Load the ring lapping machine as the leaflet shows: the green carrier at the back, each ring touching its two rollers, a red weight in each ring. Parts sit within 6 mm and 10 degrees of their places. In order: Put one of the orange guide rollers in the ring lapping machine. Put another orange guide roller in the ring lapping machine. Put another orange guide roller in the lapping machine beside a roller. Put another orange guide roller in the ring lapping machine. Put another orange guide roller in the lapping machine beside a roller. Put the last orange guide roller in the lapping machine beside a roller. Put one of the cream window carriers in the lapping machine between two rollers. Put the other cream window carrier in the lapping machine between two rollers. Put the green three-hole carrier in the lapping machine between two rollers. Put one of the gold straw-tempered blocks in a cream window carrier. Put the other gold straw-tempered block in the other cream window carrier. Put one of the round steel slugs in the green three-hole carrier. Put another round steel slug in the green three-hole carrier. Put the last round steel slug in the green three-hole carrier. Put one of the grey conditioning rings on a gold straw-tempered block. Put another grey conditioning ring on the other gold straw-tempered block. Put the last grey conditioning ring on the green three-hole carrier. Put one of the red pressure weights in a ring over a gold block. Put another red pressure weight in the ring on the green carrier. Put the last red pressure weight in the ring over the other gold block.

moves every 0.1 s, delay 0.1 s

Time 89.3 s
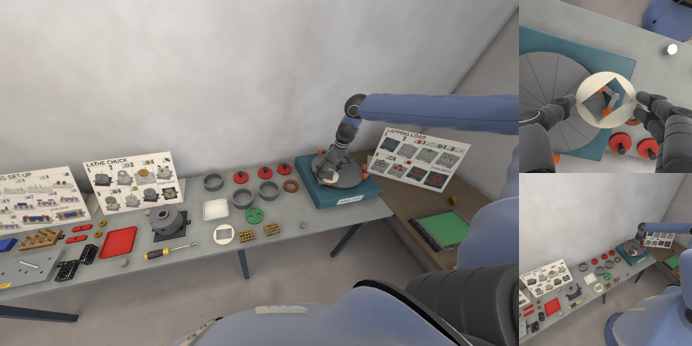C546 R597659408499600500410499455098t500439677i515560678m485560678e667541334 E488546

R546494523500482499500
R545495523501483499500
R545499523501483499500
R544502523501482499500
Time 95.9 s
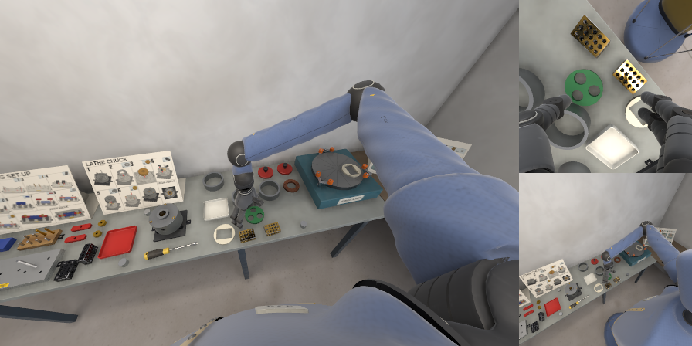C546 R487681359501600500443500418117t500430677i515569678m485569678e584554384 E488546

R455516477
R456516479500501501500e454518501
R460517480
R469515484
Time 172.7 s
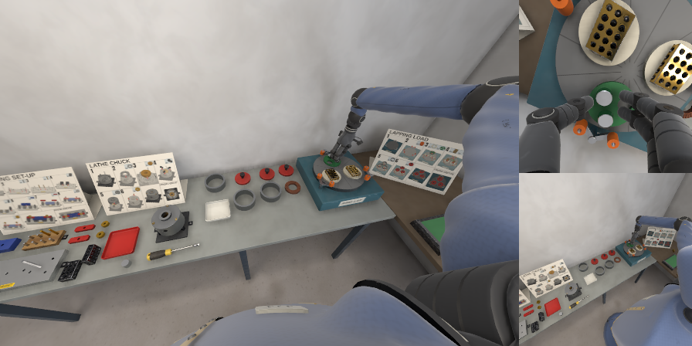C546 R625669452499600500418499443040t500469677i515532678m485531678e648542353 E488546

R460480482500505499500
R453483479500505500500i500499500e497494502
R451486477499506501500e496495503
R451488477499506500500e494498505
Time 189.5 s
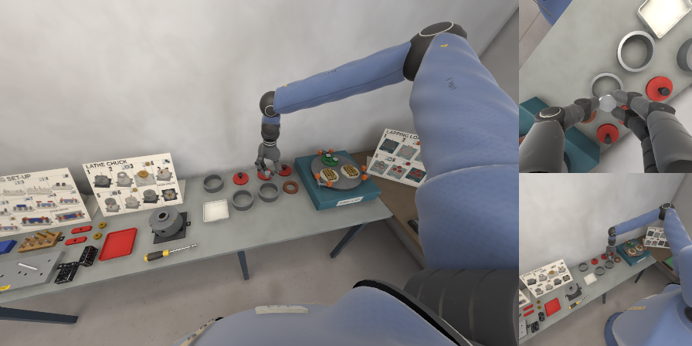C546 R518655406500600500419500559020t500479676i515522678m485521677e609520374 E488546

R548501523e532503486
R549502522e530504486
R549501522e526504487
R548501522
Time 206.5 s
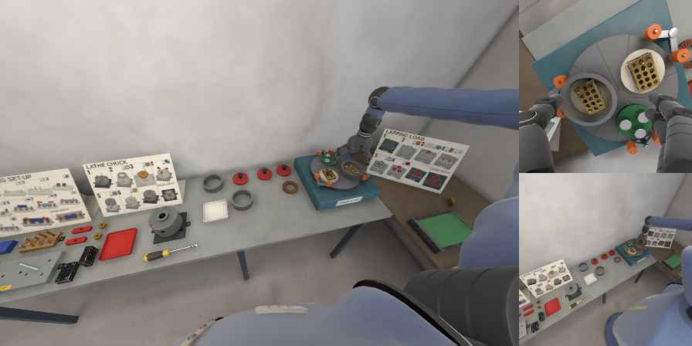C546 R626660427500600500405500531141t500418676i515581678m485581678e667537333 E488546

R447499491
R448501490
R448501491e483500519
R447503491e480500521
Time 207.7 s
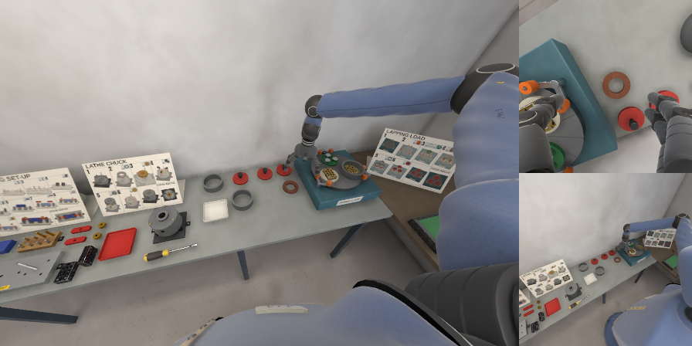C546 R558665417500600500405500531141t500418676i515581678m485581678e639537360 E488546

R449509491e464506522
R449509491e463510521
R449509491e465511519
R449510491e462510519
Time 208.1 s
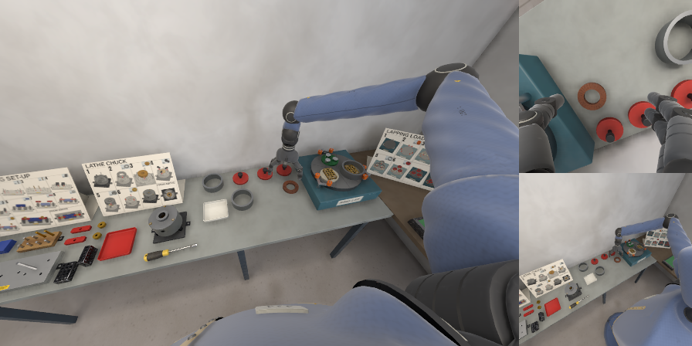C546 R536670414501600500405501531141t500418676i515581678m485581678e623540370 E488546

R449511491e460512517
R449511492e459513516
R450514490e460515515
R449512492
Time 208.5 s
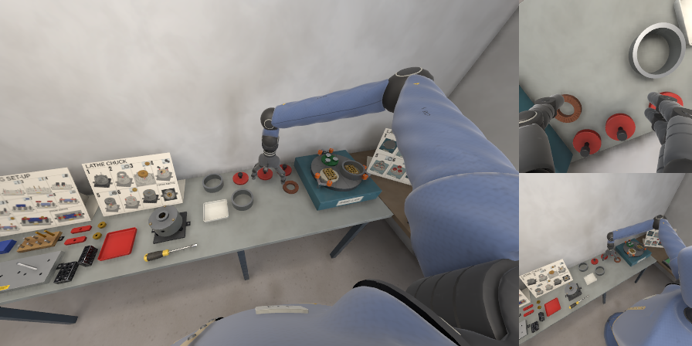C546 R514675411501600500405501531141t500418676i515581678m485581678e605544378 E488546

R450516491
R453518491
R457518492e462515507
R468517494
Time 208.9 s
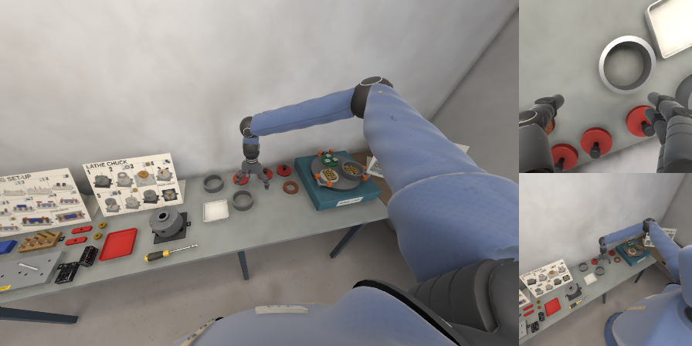C546 R492684408500600500405501531141t500418676i515581678m485581678e586552383 E488546

R479513496
R489507497
hold
hold
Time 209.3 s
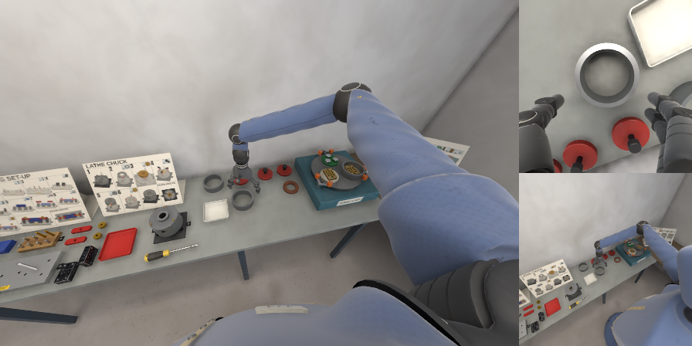C546 R482690406500600500405501531141t500418676i515581678m485581678e576556385 E488546

hold
R497498493500508500500
R495497486500516500500
R495497483500519500500
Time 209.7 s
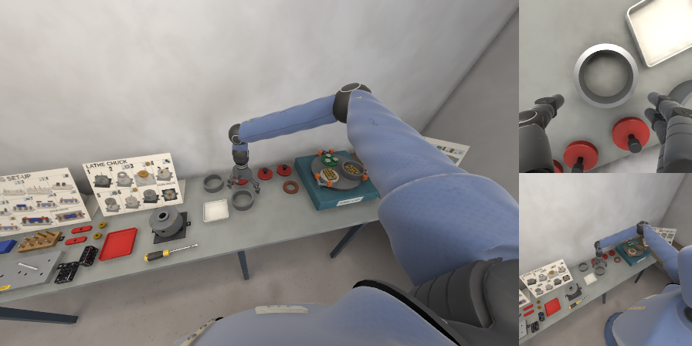C546 R482690405500600500407500536141t500418676i515581678m485581678e576556385 E488546

R496497484500519500500
R496501486500518500500e501509499
R496505488500516500500e499510499
R497503493500510500500e497506500
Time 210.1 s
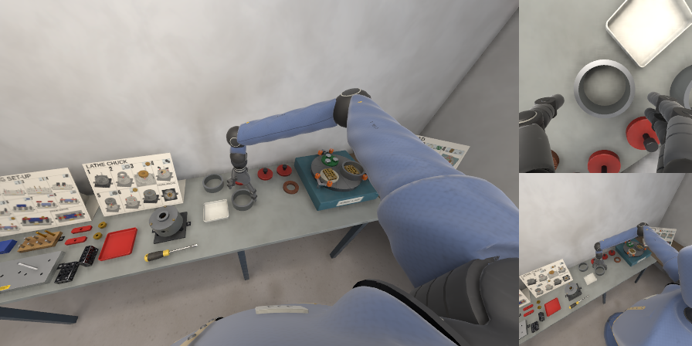C546 R480690399500600500421500561141t500418676i515581678m485581678e577560384 E488546

Re499503500
hold
hold
hold
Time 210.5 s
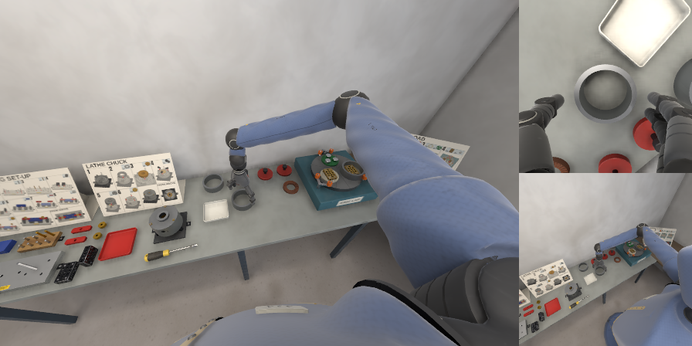C546 R480690397500600500426500568141t500418676i515581678m485581678e577561384 E488546

hold
R499508498
R499516498
R500518498
R499516499
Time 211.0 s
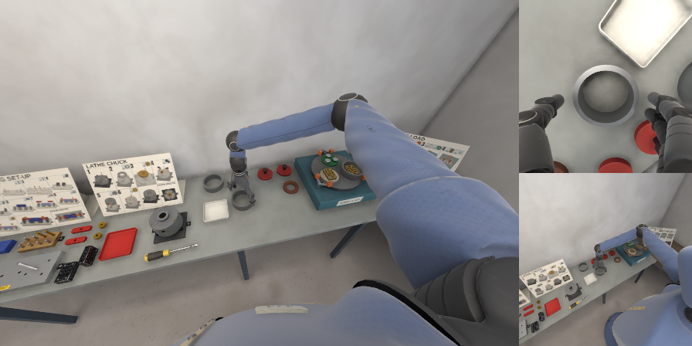C546 R480694397500600500426500568141t500418676i515581678m485581678e577564384 E488546

R499513499
R500509499
R500504498
hold
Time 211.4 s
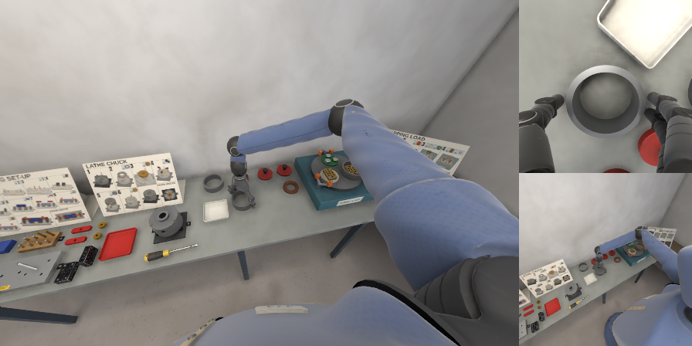C546 R480701397500600500426500567141t500418676i515581678m485581678e576568384 E488546

hold
hold
Rt500506500i500495500m500496500
hold
Ri500495500m500496500
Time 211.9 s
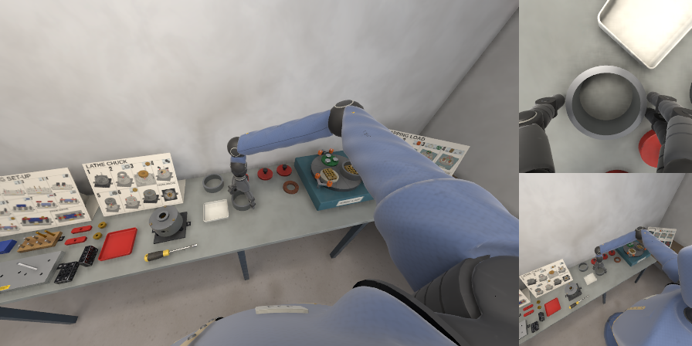C546 R480701397500600500426500567135t500421676i515578678m485579678e576568383 E488546

Rt500502500i500495500m500496500
Ri500495500m500496500
Rt500501500i500495500m500496500
Rt500503500i500495500m500496500
Rt500503500i500501500m500496500
Rt500504500i500501500m500501500
Rt500503501i500496501m500498500
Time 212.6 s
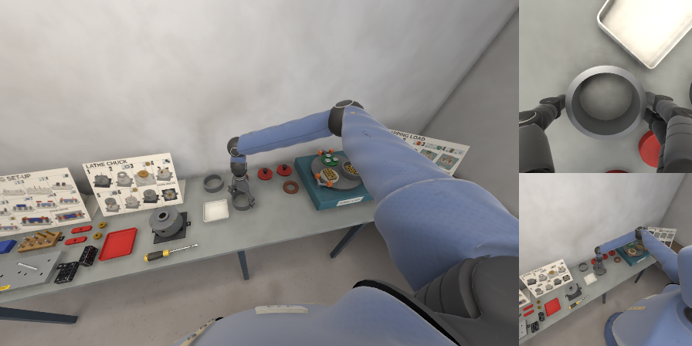C546 R480701397500600500426500567123t500427676i515573678m485573678e576568383 E488546

Rt500513502i500487501m500489501
Rt500522502i500480502m500480502
Rt500525501i500478501m500479502
Rt500526501i500478501m500478502
R500499499m500479501
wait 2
R500491499e501493501
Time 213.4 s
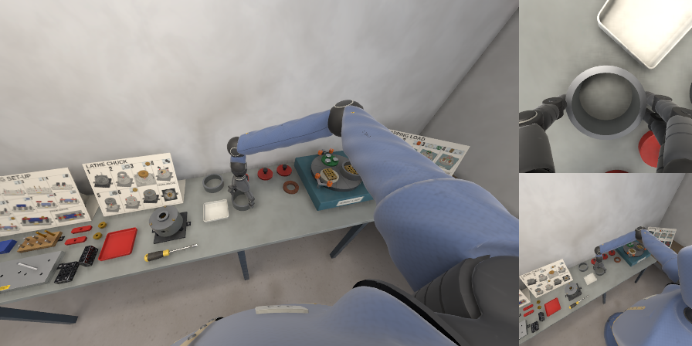C546 R480701397500600500426500568119t500429677i515570678m485571678e576568384 E488546

R503482499501499500500
R511472502
R521463504500498500500
R531462506
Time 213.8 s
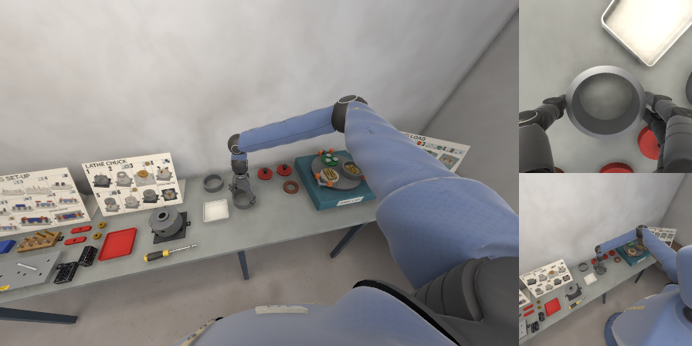C546 R482696397500600500426500567119t500428677i515570678m485570678e579564383 E488546

R539466507500498500500e537480494
R544470508500497500500e539480492
R544472509e540481490
R544474509500498500500
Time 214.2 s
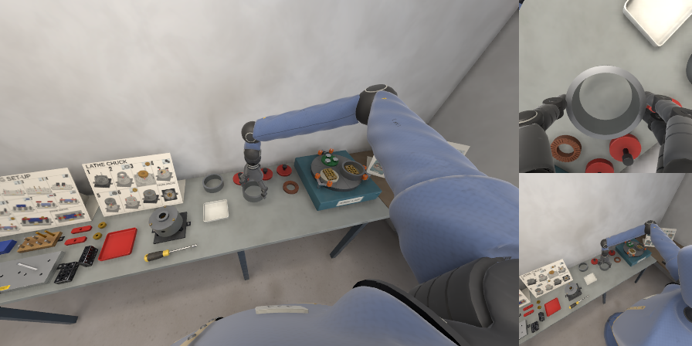C546 R499683400500600501423499564119t500428677i515570678m485570678e596555381 E488546

R545476508500498499500e539483487
R546476509500498499500e538482485
R547477509500498499500e538486483
R547478509500498499500
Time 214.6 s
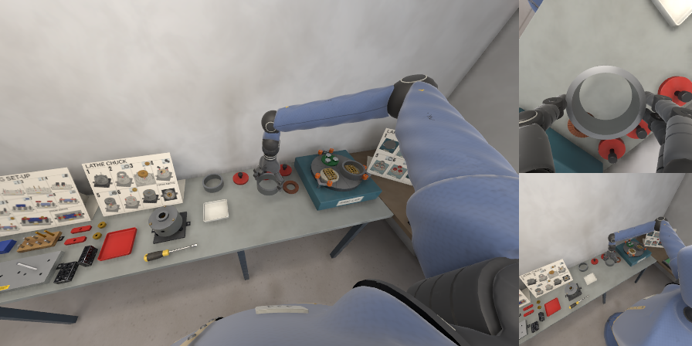C546 R519673405500600501421499561119t500428677i515570678m485570678e614547374 E488546

R548480508499498499500e536490481
R548480509500498500500
R547481509500498500500e535490478
R548482509500498499500e531490479
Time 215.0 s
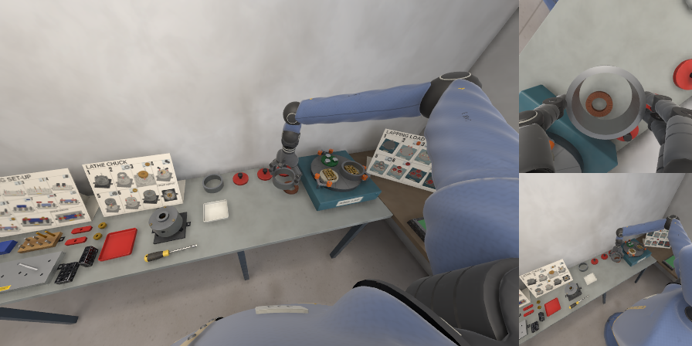C546 R540667409499600500419499559119t500428677i515570678m485570678e631543365 E488546

R547481509500498499500e529493479
R548482509500498499500e527495479
R549485509500498499500e527496478
R549486509500498499500e526498478
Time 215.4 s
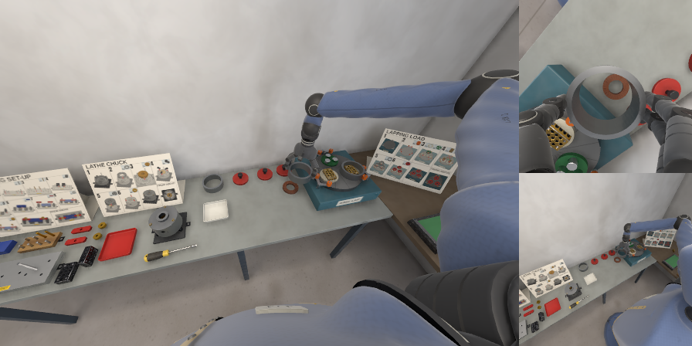C546 R561660414500600500417500556119t500428677i515570678m485570678e645539355 E488546

R549487509501498499500e523497479
R549489509501498499500e521499480
R549492509500498500500e519500481
R547495509500498500500e515500484
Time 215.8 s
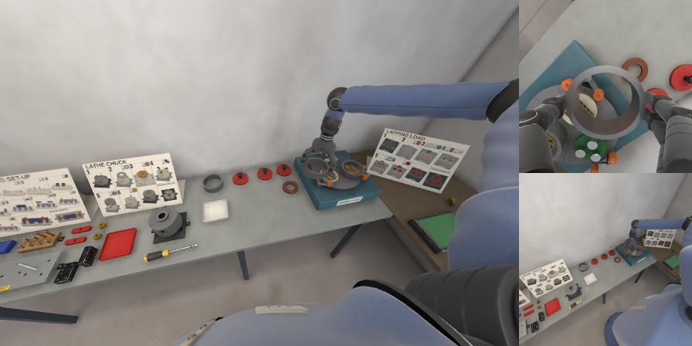C546 R583657418500600500415500553119t500428677i515570678m485570678e656538345 E488546

R543500508500498499500e511503488
R532505506e508506492
R521506503501499499500e503506497
R509502501e500503500
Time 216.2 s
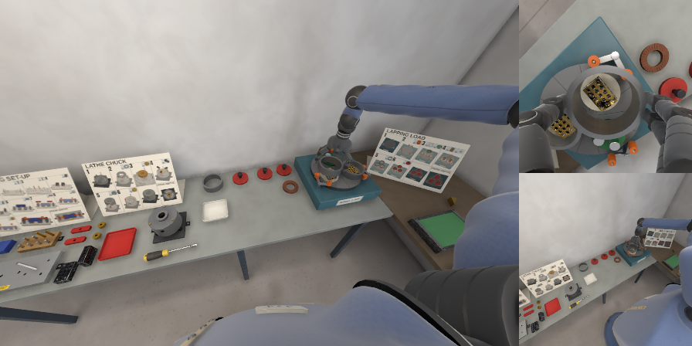C546 R602658422499600500414500550119t500428677i515570678m485570678e662538338 E488546

R501497499e498502502
Re498502502
R499495498
hold
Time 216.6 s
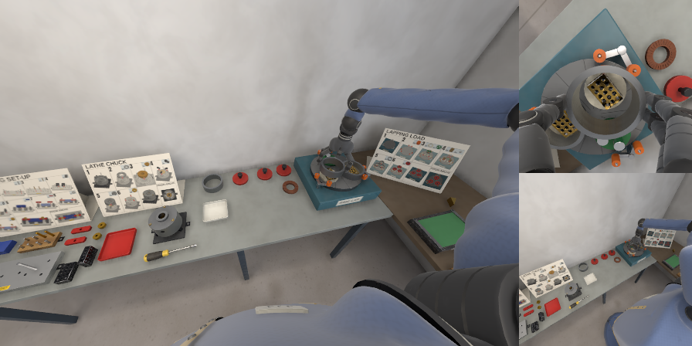C546 R605661422500600500413500550119t500428677i515570678m485570678e662539338 E488546

hold
R499502498
R499508498
R499508498
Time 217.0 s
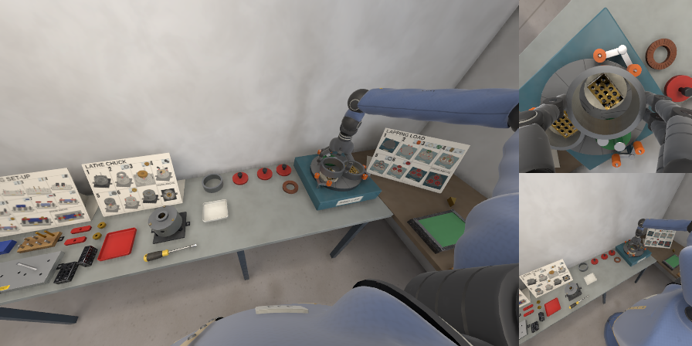C546 R605662423500600500413500550119t500428677i515570678m485570678e663539338 E488546

R499505499
R499504498
R499503498
R499503498500500500500
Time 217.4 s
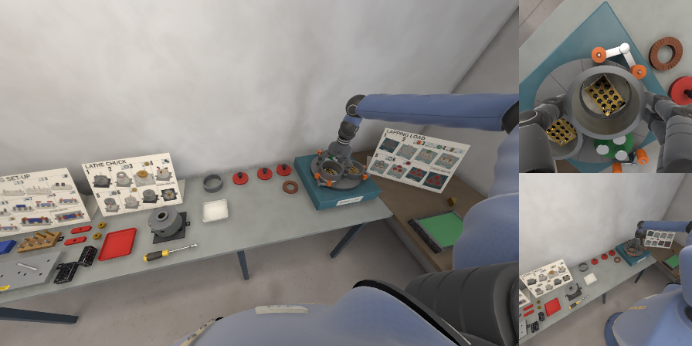C546 R605667422500600500413500550119t500428677i515570678m485570678e662542339 E488546

R499504498
R498504498e498501503
R497503497
R496501496
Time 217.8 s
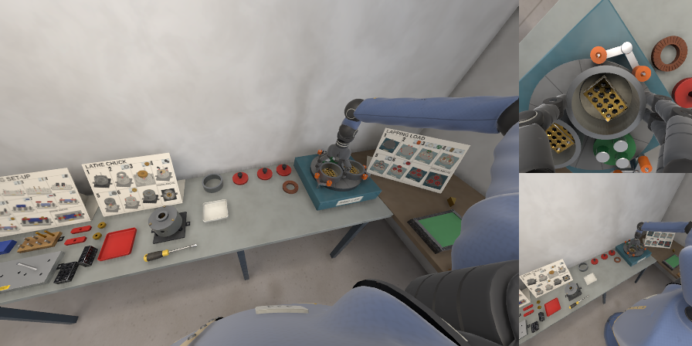C546 R605672422500600500413500550119t500428677i515570678m485570678e661543339 E488546

R496501495
hold
hold
R498500497t500513501i500490501m500490501
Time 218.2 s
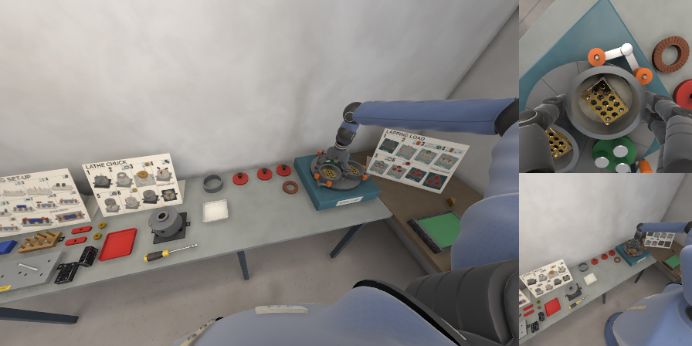C546 R604674421500600500413500550119t500428677i515569678m485570678e661544340 E488546

R498499497t500499500i500499500m500499500
Rt500499500i500502500m500502500
Rt500498500i500503500m500503500
Rt500498500i500504500m500504500
Rt500493500i500508500m500508500
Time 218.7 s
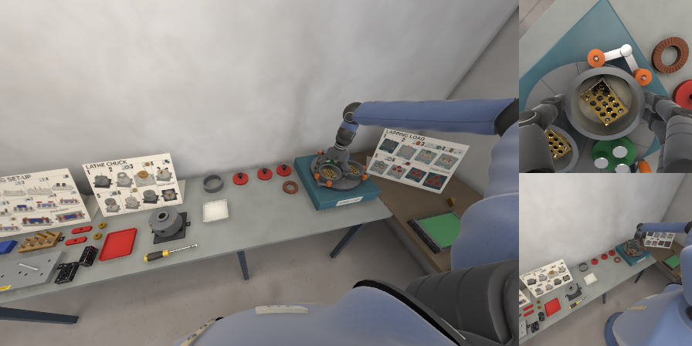C546 R604674421500600500413500550124t500425677i515571678m485572678e661544340 E488546

Rm500506500
Rt500496500
hold
R500497499t500499500i500502500m500502500
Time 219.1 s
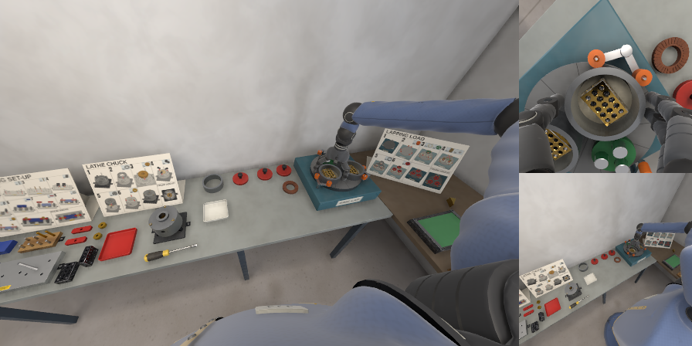C546 R604674421500600500413500550138t500418677i515578678m485579678e661544340 E488546

R500490499i500502500
R500482500
R499476500500499500500
R494474499500497500500
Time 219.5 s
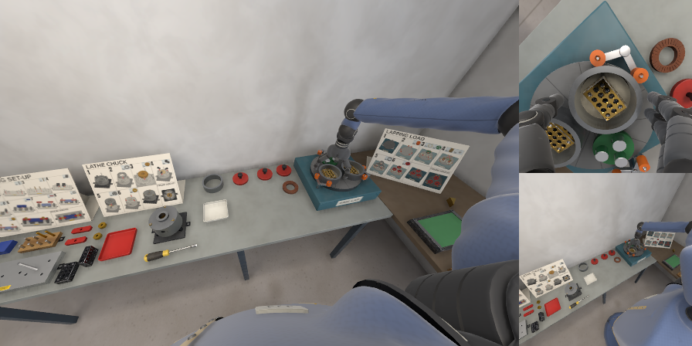C546 R604669422500600500413500549141t500417677i515581678m485581678e662543339 E488546

R481478499499496500500e491490509
R467484500499495500500
R455490501500493499500t500501500
R449495501500492499500
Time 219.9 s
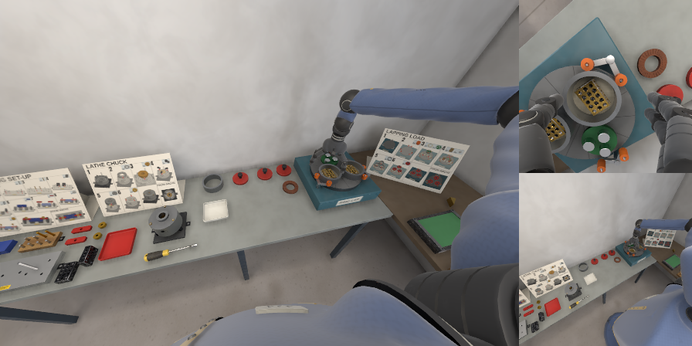C546 R594661422500600500410500543141t500417677i515581678m485581678e659539342 E488546

R446498501500492500500e471498527
R446500501500493500500e469497527
R447501500500493500500
R447503500500492501500
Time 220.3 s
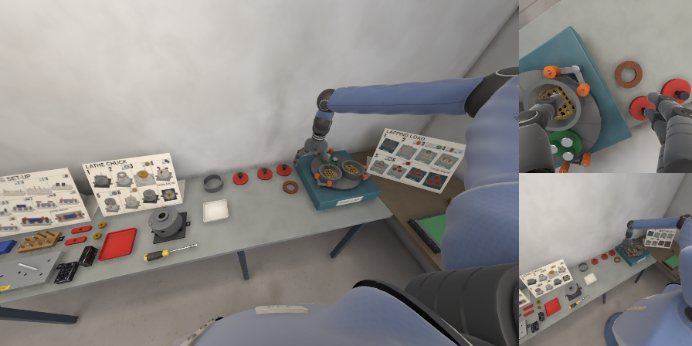C546 R571661423501600500405501532140t500418677i515581678m485581678e647537353 E488546

R447504501500492501500
R447504501500492500500e463503525
R446504501500492500500e462502524
R446505500500492501500e462505522
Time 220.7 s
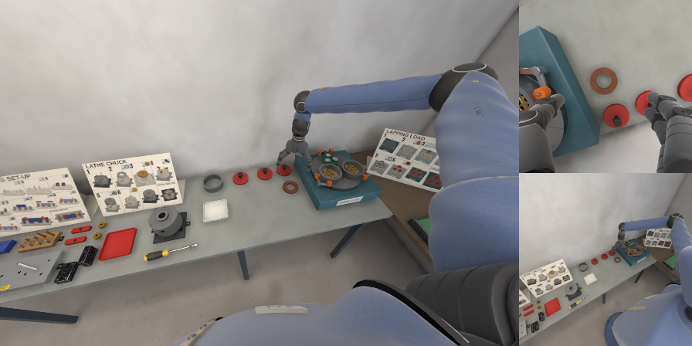C546 R548663424501600500402501520140t500418677i515581678m485581678e631538365 E488546

R447506500500492501500e460506521
R448506501501492500500e458506520
R447506501501492500500e456507519
R447507500500493501500e457509516
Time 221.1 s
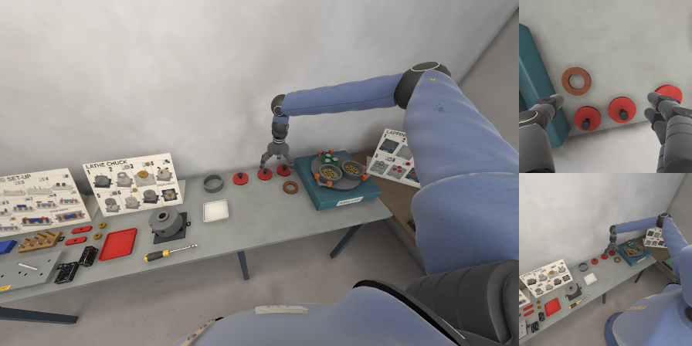C546 R525667425501600500400501508140t500418677i515581678m485581678e613539374 E488546

R447507501500493501500e457509515
R448508500501492500500e454508514
R447506501501492500500
R448509500500492500500
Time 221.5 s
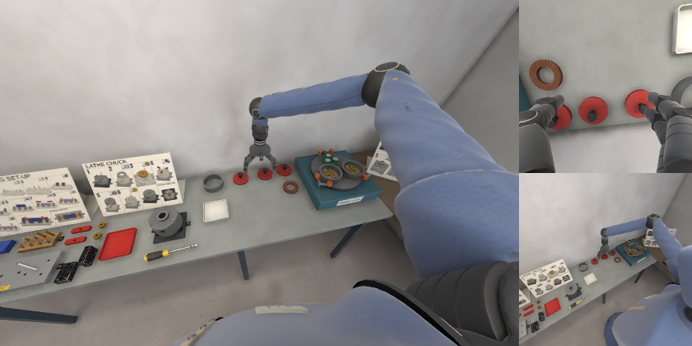C546 R502671426500600500400500496140t500418677i515581678m485581678e593541381 E488546

R448509500500492501500
R448509500501492501500e453510507
R449509501501493500500e449508506
R449510501501493500500e448511503
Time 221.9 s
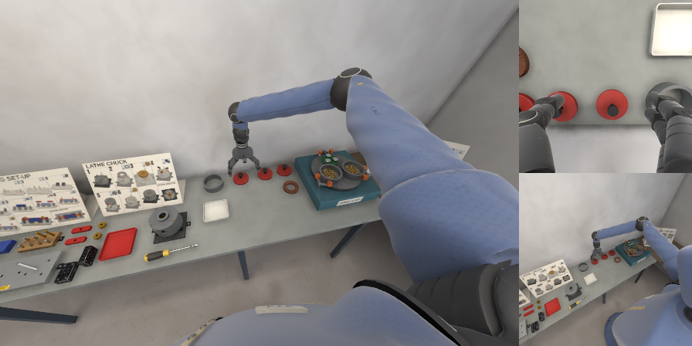C546 R479676427500600499401500484140t500418677i515581678m485581678e572546385 E488546

R448511500501492500500e447513501
R448510501501492501500e447511499
R448511500501492501500
R449511500501492500500
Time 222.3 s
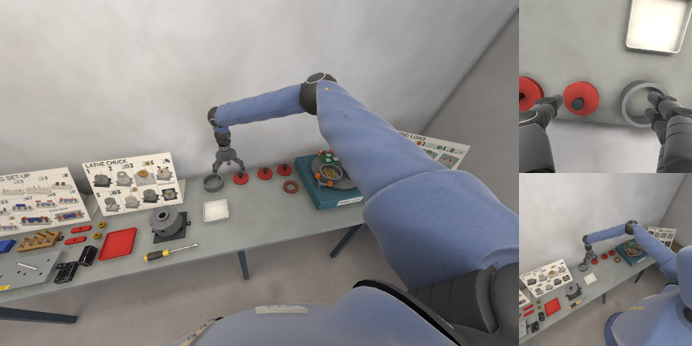C546 R457681428500600499404500473140t500418677i515581678m485581678e549550386 E488546

R451514500501493500500
R455513500501493500500
R464512500501494501500
R475509500501496501500
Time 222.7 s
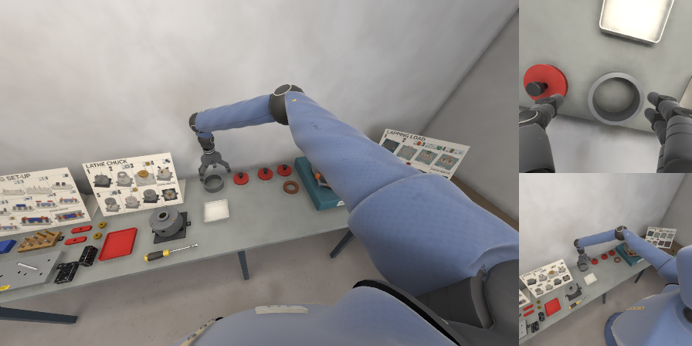C546 R436687429500600499408500462140t500418677i515581678m485581678e526556382 E488546

R488504499
hold
hold
R500499499
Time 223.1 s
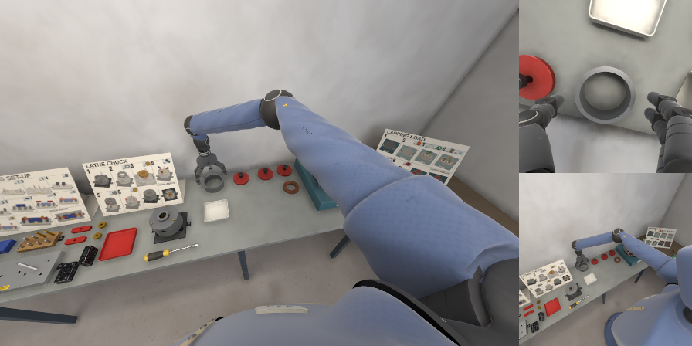C546 R432689429500600499409500460140t500418677i515581678m485581678e519559380 E488546

R499500499
R499508500
R499516501
R499520501501500499500e488515493
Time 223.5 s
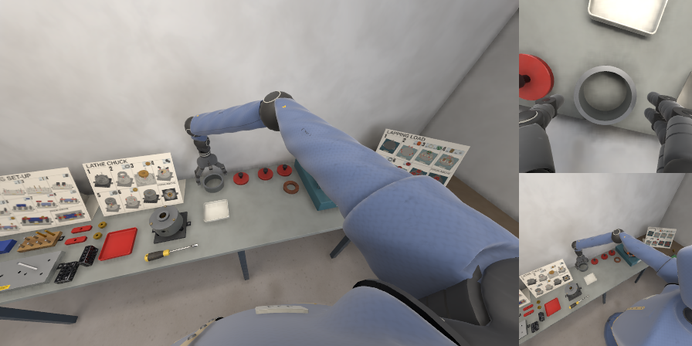C546 R432692430500600499409499460140t500418677i515581678m485581678e518560380 E488546

R500519500e488514494
R499514499501500500500e490513496
R500510499
hold
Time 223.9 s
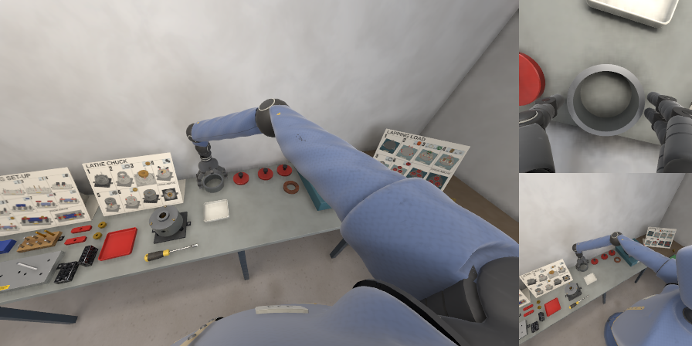C546 R432700430500600500409500460140t500418677i515581678m485581678e515565378 E488546

hold
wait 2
Rt500504500i500496500m500497500
Rt500505500m500496500
Ri500496500m500496500
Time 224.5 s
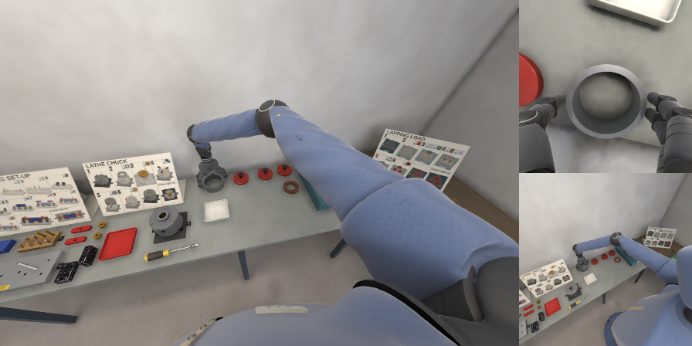C546 R432700430500600500409500460139t500419677i515580678m485580678e515565378 E488546

Rt500503500i500496500m500496500
Ri500496500m500496500
Rt500502500i500496500m500496500
Rt500502500i500496500m500496500
Rt500503500i500496500m500496500
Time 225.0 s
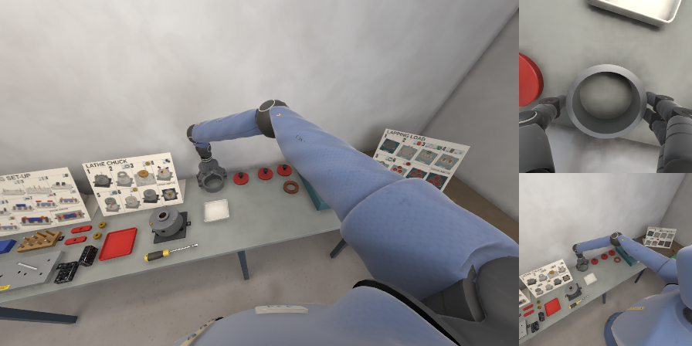C546 R432700430500600500409500460126t500425677i515573678m485573678e515565378 E488546

Rt500503500i500501500m500501500
R500499499t500501500
Rt500507501i500493501m500493501
Rt500517502i500483502m500484502
Rt500525501i500478501m500478501
hold
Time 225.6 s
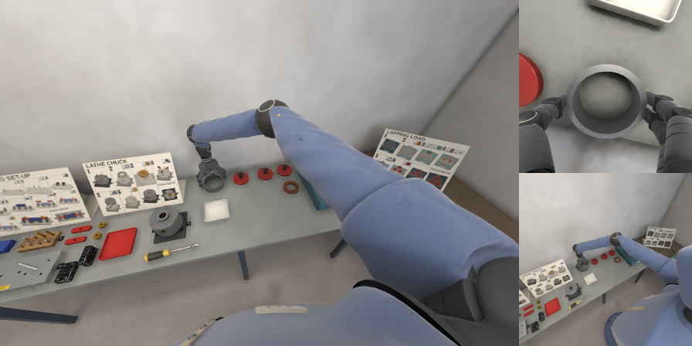C546 R432701430500600500409500460121t500428677i515571678m485572679e515566378 E488546

Rt500526501i500479501m500480501
hold
hold
R501490499
R503481499
